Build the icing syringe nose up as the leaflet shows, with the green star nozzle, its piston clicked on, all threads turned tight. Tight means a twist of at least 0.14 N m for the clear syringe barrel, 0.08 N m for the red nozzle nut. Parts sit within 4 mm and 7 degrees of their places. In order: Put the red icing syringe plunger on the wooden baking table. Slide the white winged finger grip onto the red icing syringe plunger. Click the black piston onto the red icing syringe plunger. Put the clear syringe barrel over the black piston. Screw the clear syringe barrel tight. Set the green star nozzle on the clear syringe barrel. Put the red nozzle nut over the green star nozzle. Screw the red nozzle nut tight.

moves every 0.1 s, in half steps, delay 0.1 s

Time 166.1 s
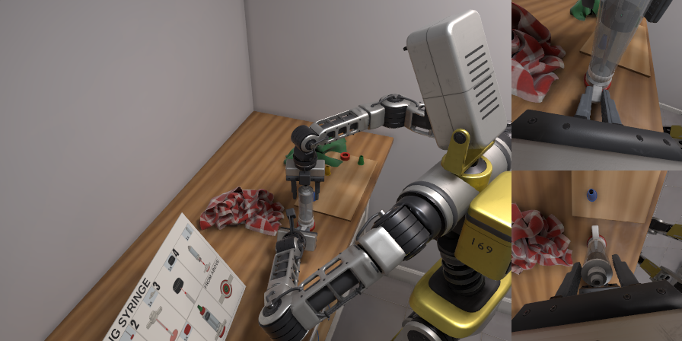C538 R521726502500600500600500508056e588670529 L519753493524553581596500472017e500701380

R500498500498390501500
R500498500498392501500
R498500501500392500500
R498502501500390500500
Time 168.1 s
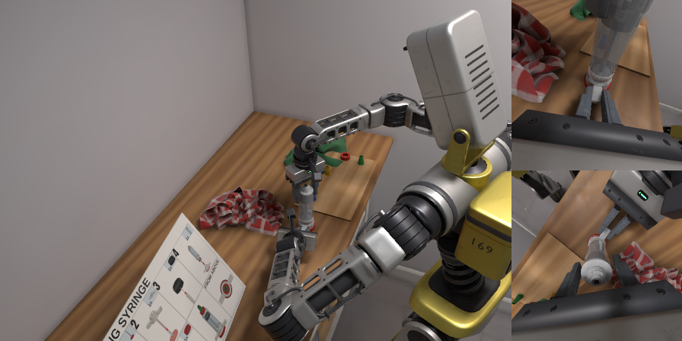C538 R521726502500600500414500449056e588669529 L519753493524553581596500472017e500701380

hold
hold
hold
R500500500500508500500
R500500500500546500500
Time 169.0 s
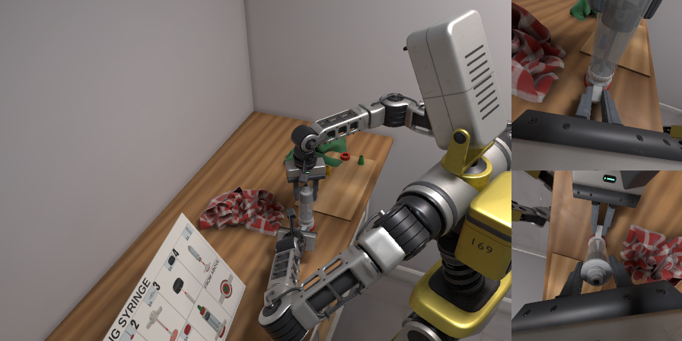C538 R521726502500600500401500511045e588669529 L519753493524553581596500472017e500701380

R500500500502610499500
R500500500500610500500
R500500500503610501500
R500500500503610501500
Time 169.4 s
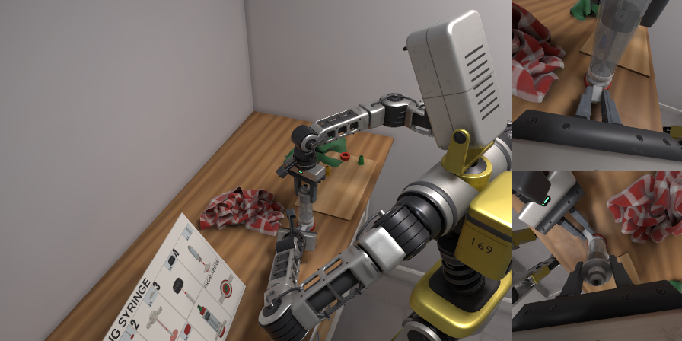C538 R521727502500600500441500581045e588669529 L519753493524553581596500472017e500701380

R498500501502608499500
R498500501500608500500
R500500500503610501500
R500500500503610501500
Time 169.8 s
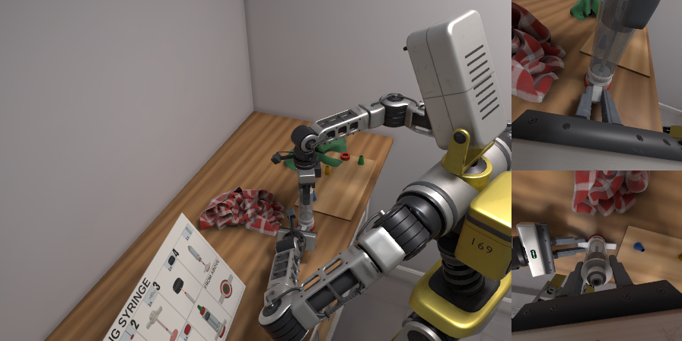C538 R521727502500600499520501598045e588670529 L519753493524553581596500472017e500701380

R501500502502610499500
R499500503502610499500
R501500502502608499500
R500502500502608499500e499510498
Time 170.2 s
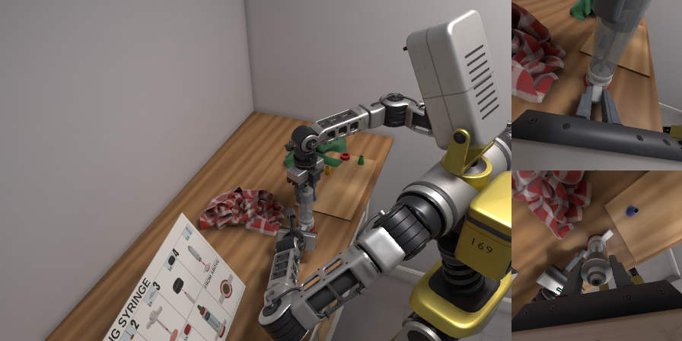C538 R521727502500600500586500551045e588670529 L519753493524553581596500472017e500701380

R500502500502610499500
R501500502502610499500
R501500502502610499500
R501500502502610499500
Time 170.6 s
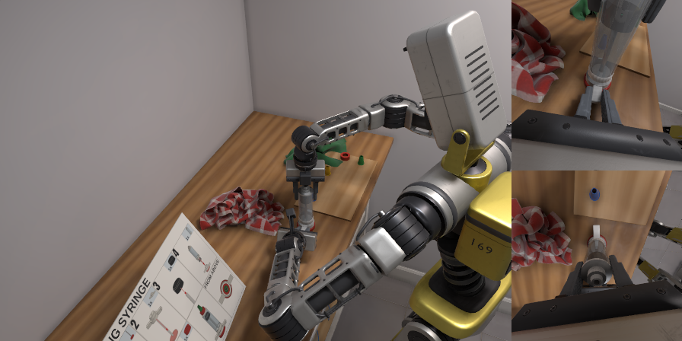C538 R521727502500600500596500471045e588671529 L519753493524553581596500472017e500701380

R500500500500602500500
R500500500500562500500
R500500500500522500500
hold
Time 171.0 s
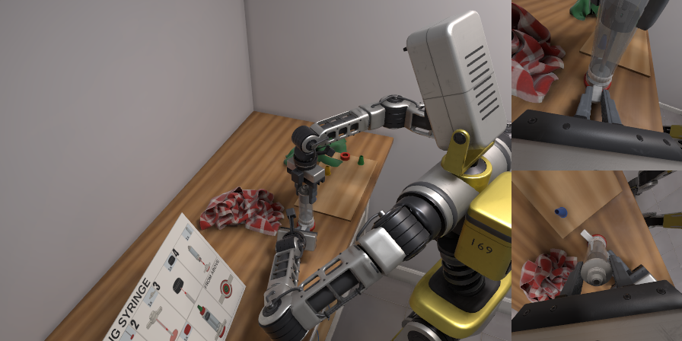C538 R521727502500600500564500423045e588671529 L519753493524553581596500472017e500701380

hold
R500500500499500498511
hold
hold
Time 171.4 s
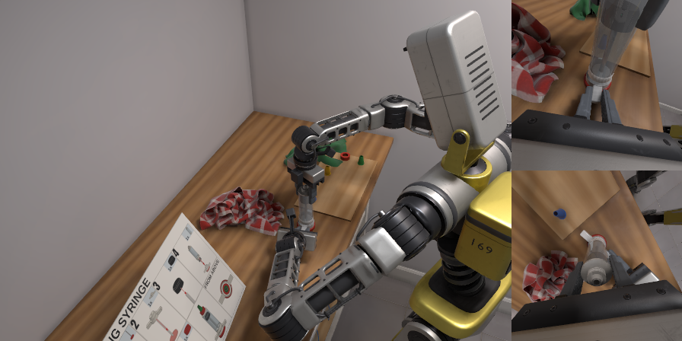C538 R521727502500600500563500422056e588671529 L519753493524553581596500472017e500701380

hold
R500500500500492500500
R500500500500454500500
R500500500500412500500
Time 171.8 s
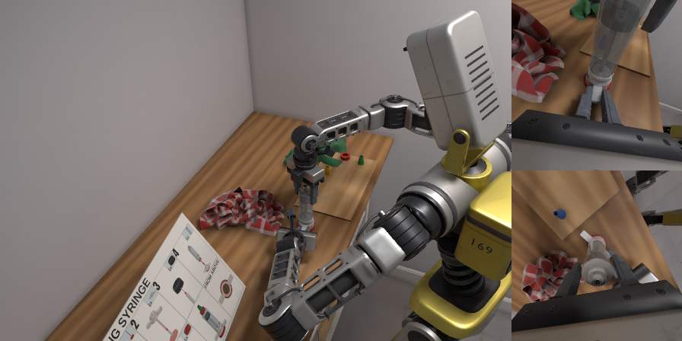C538 R521727502500600500568500427056e588671529 L519753493524553581596500472017e500701380

R500500500500394500500
R500500500500390500500
R500500500498390501500
R500500500498392501500
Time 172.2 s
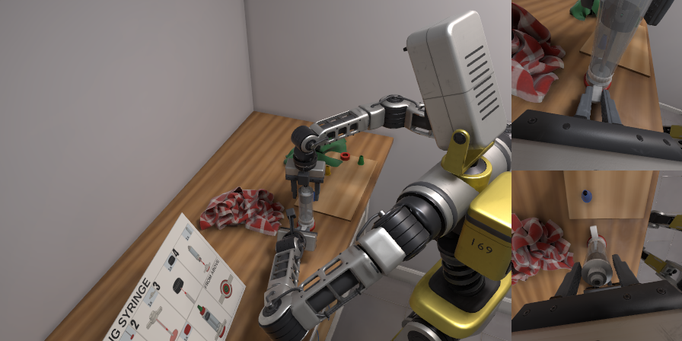C538 R521727502500600500600500498056e588671529 L519753493524553581596500472017e500701380

R500500500500392500500
R500500500500390500500
R500500500500390500500
R498500501500392500500
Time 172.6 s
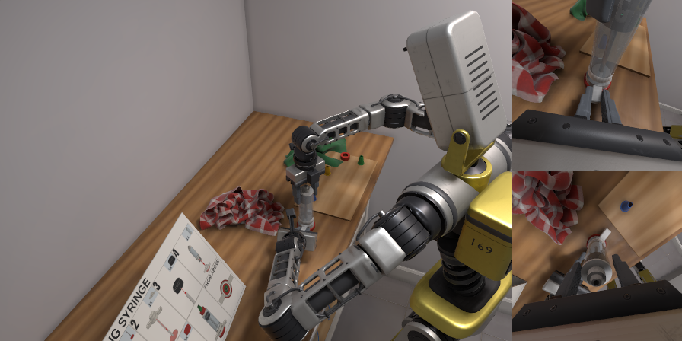C538 R521727502500600500569500572056e588670529 L519753493524553581596500472017e500701380

R498500501500392500500
R500500500500390500500
R500500500498390501500
R500500500497392499500
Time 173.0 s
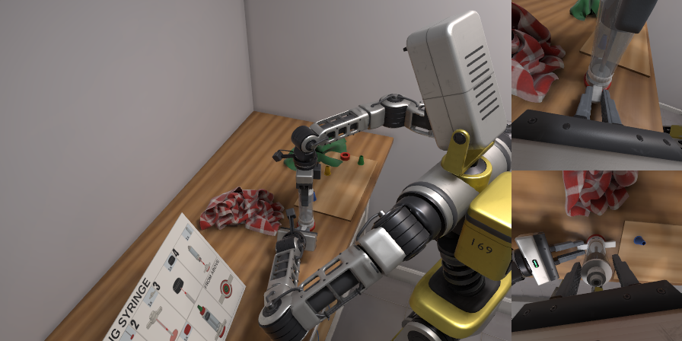C538 R521727502500600500493500600056e588670530 L519753493524553581596500472017e500701380

R500500500499392498500
R499500498500390500500
R499500498500390500500
R500500500500390500500
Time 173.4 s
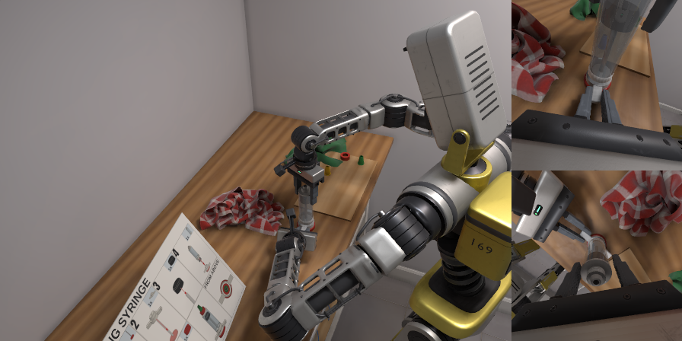C538 R521727502500600500416500554056e588670529 L519753493524553581596500472017e500701380

R500500500498390501500
R501500502498392501500
R500500500500392500500
R498500501500392500500
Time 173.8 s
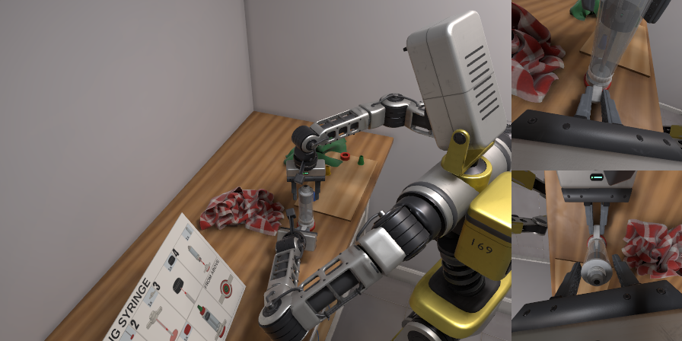C538 R522727502500600500401500485056e588670530 L519753493524553581596500472017e500701380

R498500501499390498500
R500500500499390498500
R502500499500390500500
R500500500500392500500
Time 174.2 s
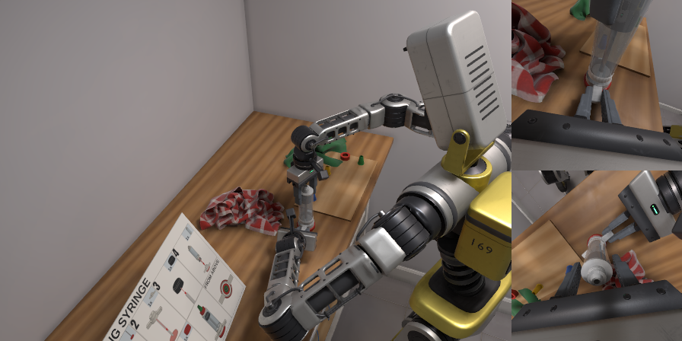C538 R521727502500600500454500411056e588670529 L519753493524553581596500472017e500701380

R500500500500392500500
R500500500500398500500
R500500500500436500500
hold
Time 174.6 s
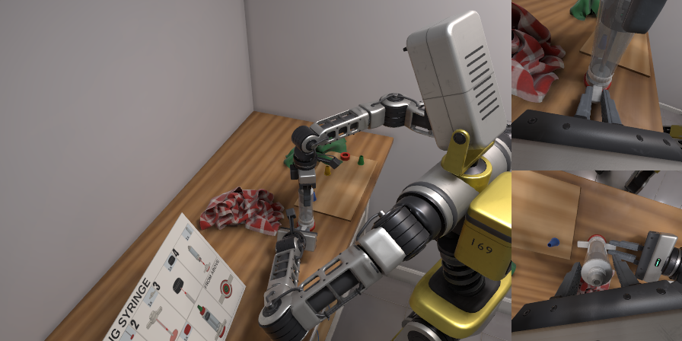C538 R521727502500600500520500402056e588670529 L519753493524553581596500472017e500701380

hold
R500502500500500500500
hold
R500500500500500500482
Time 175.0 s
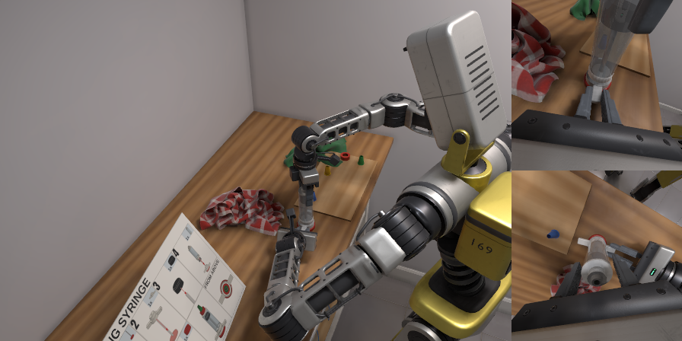C538 R521727502500600500521500402056e588670529 L519753493524553581596500472017e500701380

hold
hold
hold
R500500500500508500500
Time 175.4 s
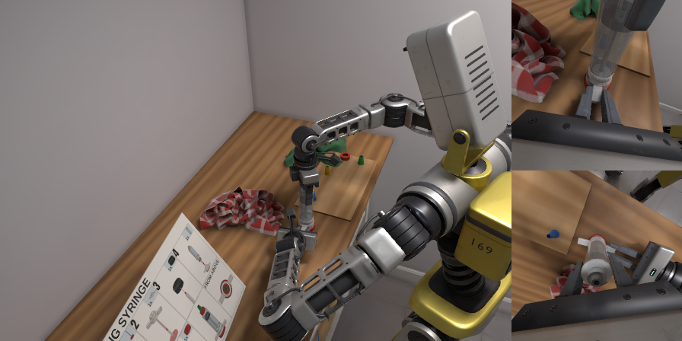C538 R521727502500600500521500402045e588670529 L519753493524553581596500472017e500701380

R500500500500546500492
R500500500500588500500
R500500500500606500500
R500500500500608500500
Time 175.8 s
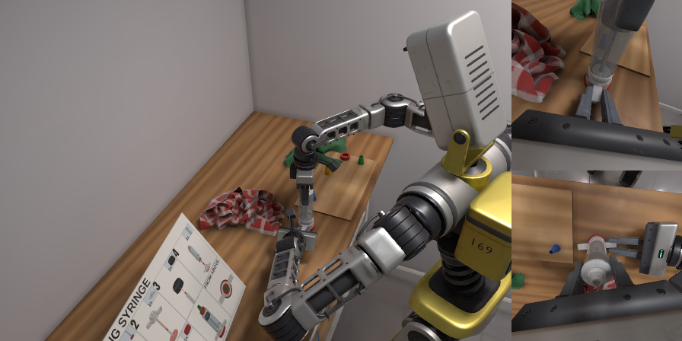C538 R521727502500600500458500409045e588670529 L519753493524553581596500472017e500701380

R500500500500608500500
R498500501500610500500
R498500501500610500500
R500500500501610502500
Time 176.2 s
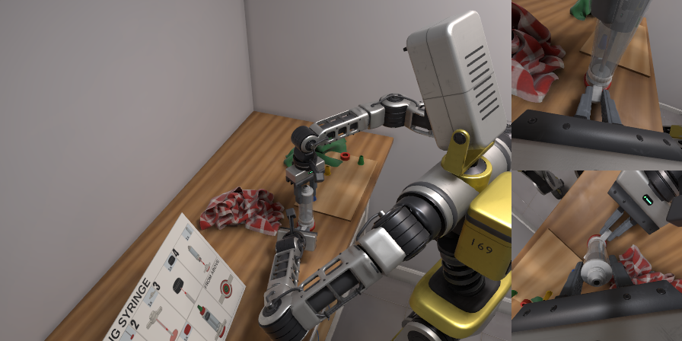C538 R521727502501600500408500460045e588670529 L519753493524553581596500472017e500701380

R500500500503610501500
R500500500500608500500
R501500502500608500500
R501500502502610499500
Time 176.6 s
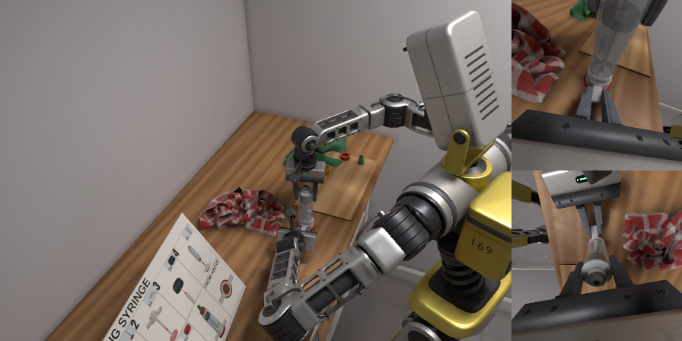C538 R521727502500600499409500541045e588670529 L519753493524553581596500472017e500701380

R500500500502610499500
R500500500502610499500
R500500500502608499500
R501500502502608499500
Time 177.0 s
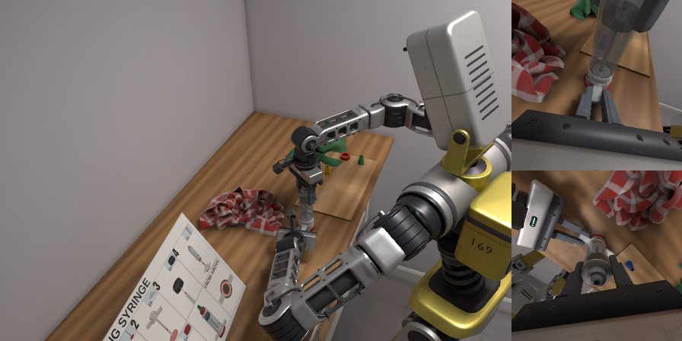C538 R521727502500600500469500595045e588670529 L519753493524553581596500472017e500701380

R501500502502610499500
R501500502502610499500
R500500500502610499500e499506498
R500500500502610499500
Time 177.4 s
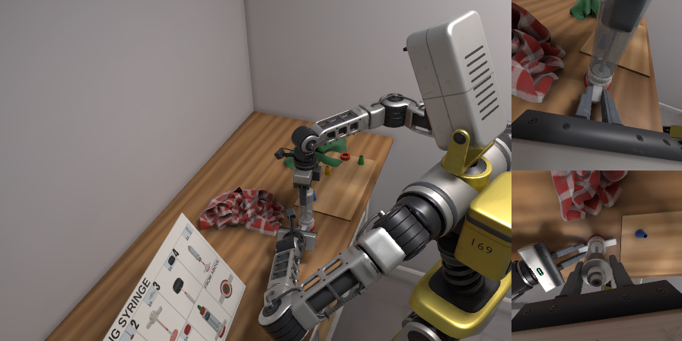C538 R521727502500600500549500587045e588670529 L519753493524553581596500472017e500701380

R500500500502608499500
R500500500502608499500
R500500500502610499500
R500500500500610500500
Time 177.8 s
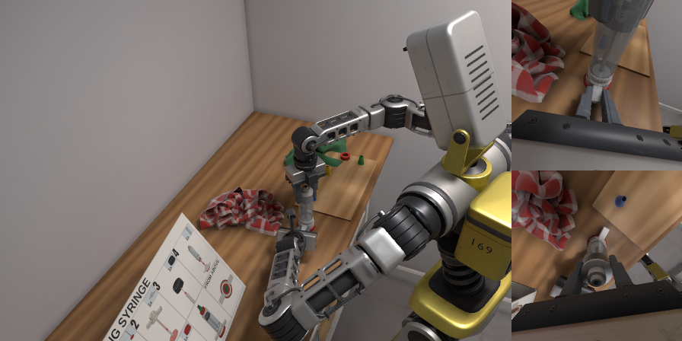C538 R521727502500600500597500523045e588671529 L519753493524553581596500472017e500701380

R500500500500610500500
R500500500500610500500
R500500500500608500500
R500500500500600500500
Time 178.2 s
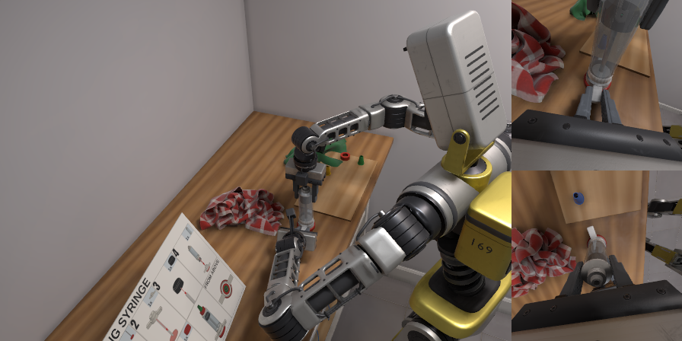C538 R521728502500600500583500444045e588671529 L519753493524553581596500472017e500701380

R500500500500564500500
hold
hold
hold
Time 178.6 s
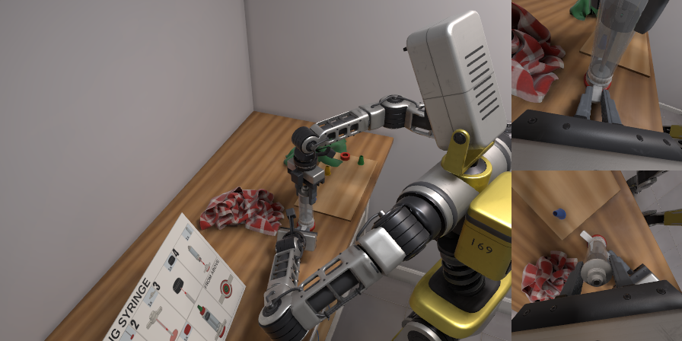C538 R521728502500600500564500423045e588671529 L519753493524553581596500472017e500701380

R500500500500500500511
hold
hold
hold
R500500500500476500500
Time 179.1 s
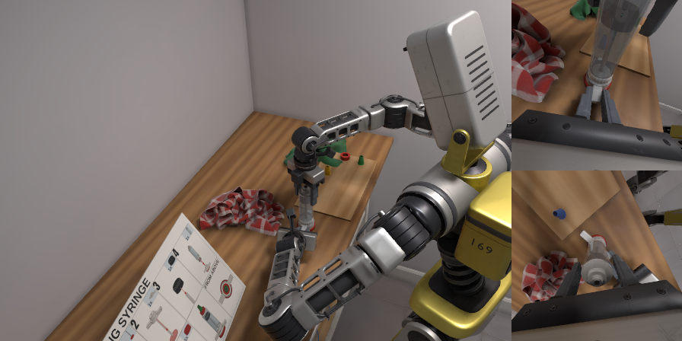C538 R521728502500600500564500423056e588671529 L519753493524553581596500472017e500701380

R500500500499432498500
R500500500499400498500
R500500500500392500500
R500500500500392500500
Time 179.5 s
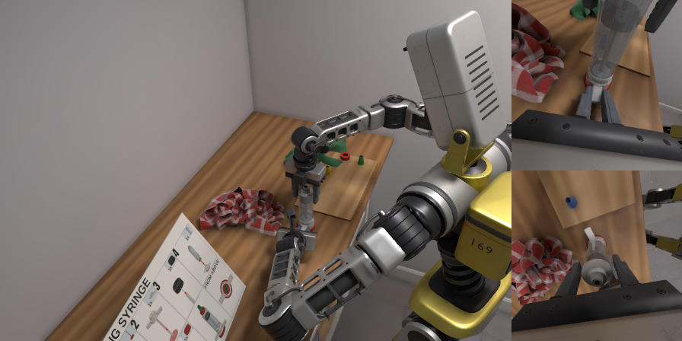C538 R521728502501600500594500467056e588671529 L519753493524553581596500472017e500701380

R498500501500390500500
R500500500498390501500
R500500500498392501500
R500500500500392500500
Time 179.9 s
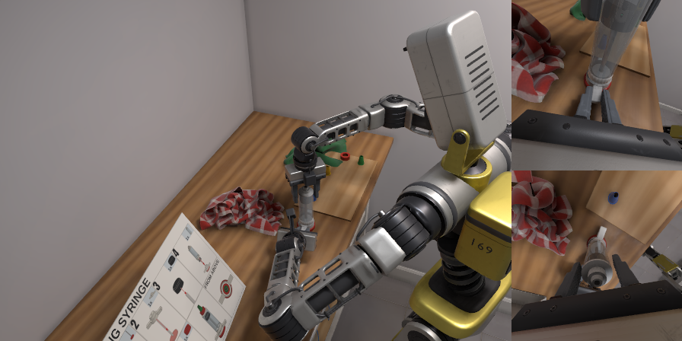C538 R521728502500600500588500547056e588671530 L519753493524553581596500472017e500701380

R500500500500390500500
R500500500500390500500
R500500500500390500500
R500500500500390500500
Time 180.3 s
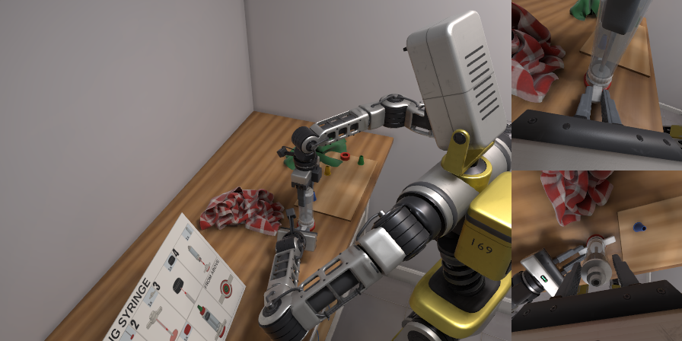C538 R521728502500600500524500597056e588670529 L519753493524553581596500472017e500701380

R500500500499392498500
R498500501499392498500
R498500501498390501500
R500500500498390501500
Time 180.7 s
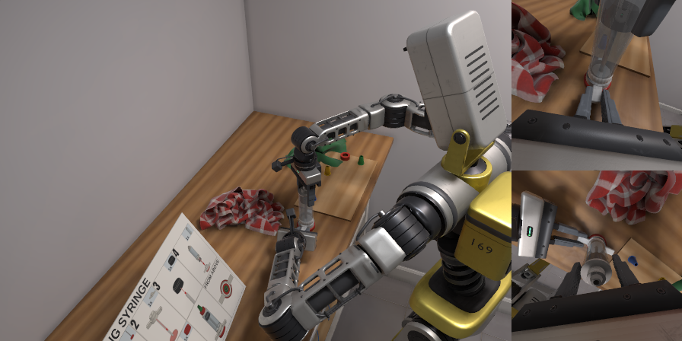C538 R521728502500600500445500583056e588670529 L519753493524553581596500472017e500701380

R500500500500392500500
R500500500500392500500
R500500500500390500500
R500500500500390500500
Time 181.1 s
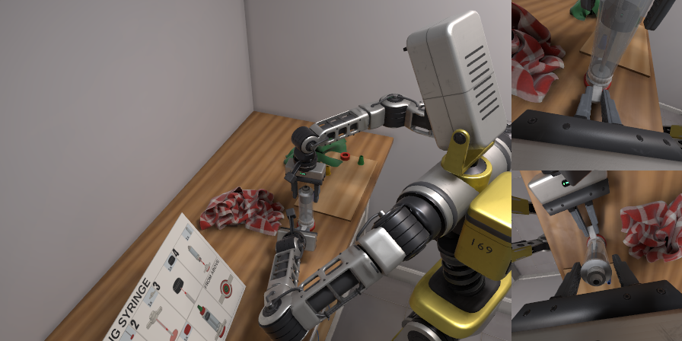C538 R521727502500600500401500516056e588670529 L519753493524553581596500472017e500701380

R500500500499392498500
R500500500499392498500
R500502500500390500500
R500502500500390500500
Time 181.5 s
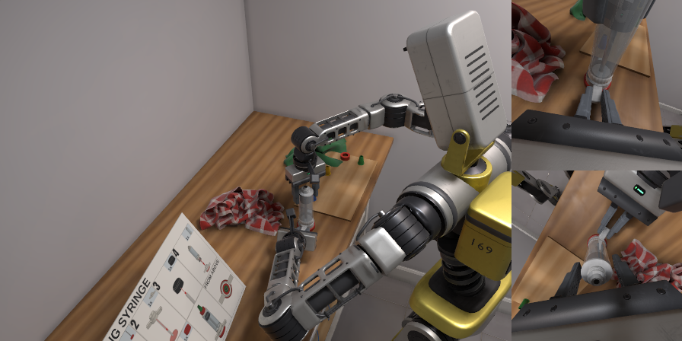C538 R521728502500600500422500438056e588670529 L519753493524553581596500472017e500701380

R500500500500392500500
R500500500499392498500
R500500500499390498500
R500500500500416500500
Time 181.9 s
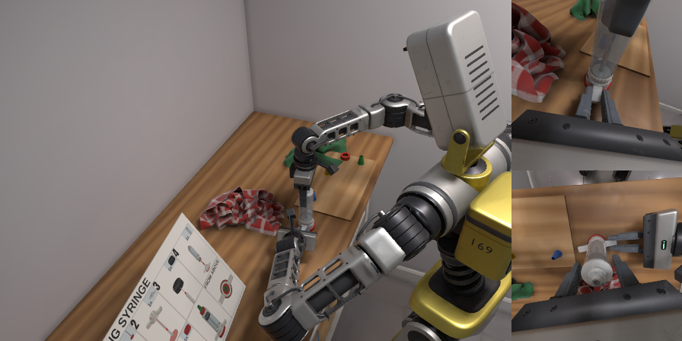C538 R521728502500600500504500400056e588670529 L519753493524553581596500472017e500701380

R500500500500460500500
hold
hold
R500500500500500500482
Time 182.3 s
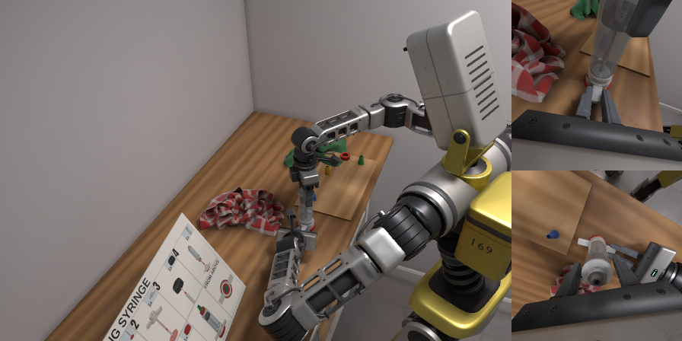C538 R521728502500600500521500402056e588670529 L519753493524553581596500472017e500701380

hold
hold
hold
R500500500500508500500
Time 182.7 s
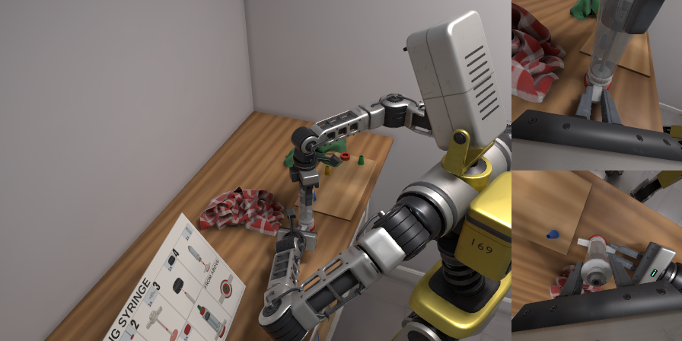C538 R521728502500600500522500402045e588670529 L519753493524553581596500472017e500701380

R500500500500544500493
R500500500500584500500
R500500500500602500500
R500500500501604502500
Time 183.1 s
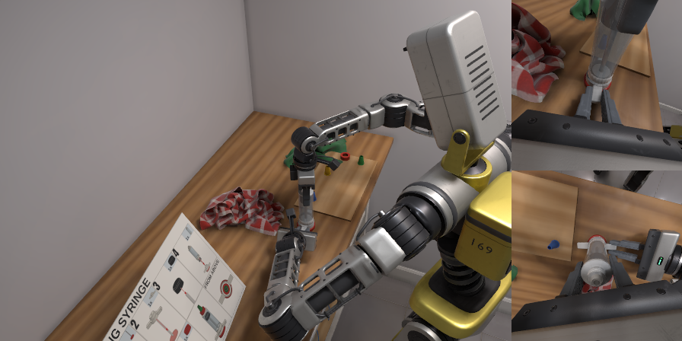C538 R521728502501600500479500402045e588670529 L519753493524553581596500472017e500701380

R500500500501604502500
R498500501500604500500
R498500501500604500500
R500500500503606501500
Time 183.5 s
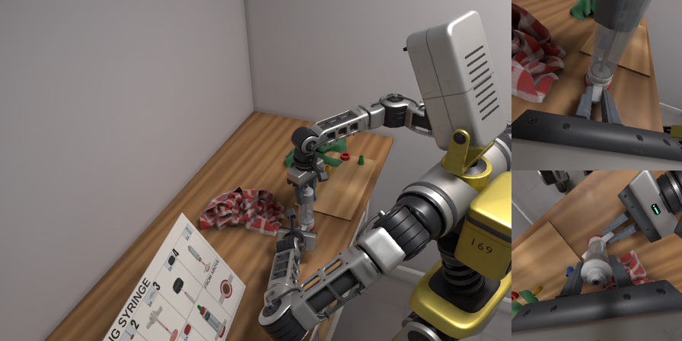C538 R521728502501600500416500446045e588670529 L519753493524553581596500472017e500701380

R500500500503606501500
R500500500501604502500
R499500503501604502500
R498500501502604499500
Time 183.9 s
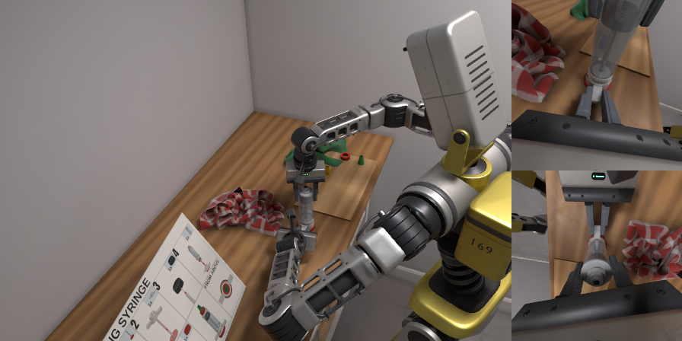C538 R521728502500600500403500523045e588670529 L519753493524553582596500472017e500701380

R498500501502604499500
R500500500503604501500
R501500502503606501500
R501500502503606501500
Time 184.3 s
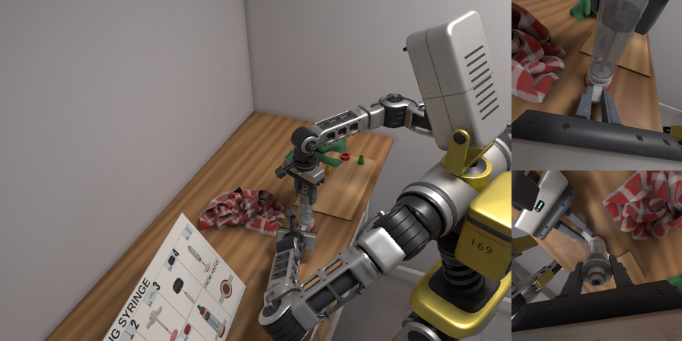C538 R521728502500600500448500585045e588670529 L519753493524553582596500472017e500701380

R500500500502604499500e499508498
R500500500502604499500
R500500500502604499500
R500500500502604499500
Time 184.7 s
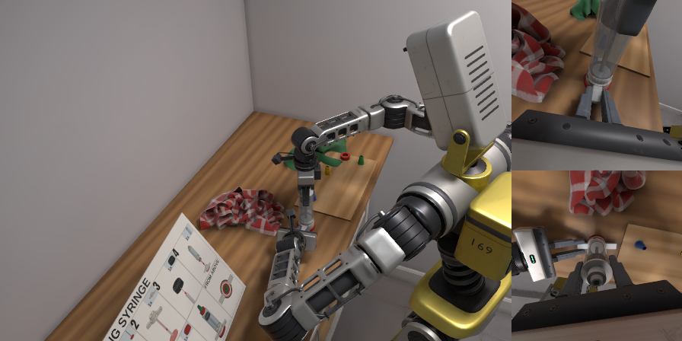C538 R521728502500600500525500597045e588671529 L519753493524553582596500472017e500701380

R500500500502606499500
R500500500502606499500
R500500500502604499500
R500500500502604499500
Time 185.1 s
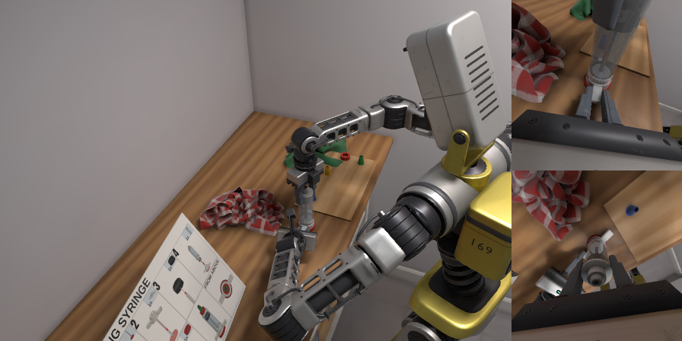C538 R521728502500600500587500550045e588671529 L519753493524553582596500472017e500701380

R500500500502604499500
R500500500502602499500
R500500500500590500500
R498500501501574502500
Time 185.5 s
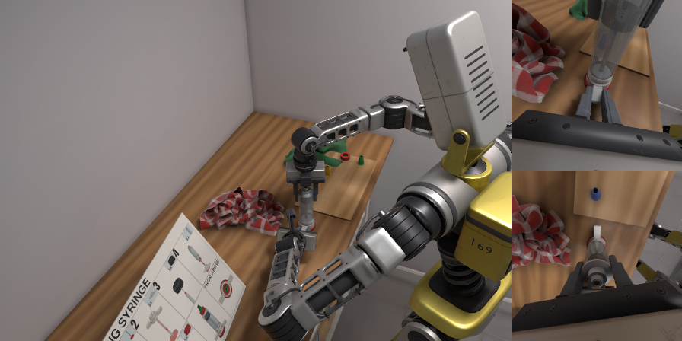C538 R522728502501600500598499478045e588671529 L519753493525553581596500471017e500701380

R498502501501544502500
hold
R497500499499506503500
hold
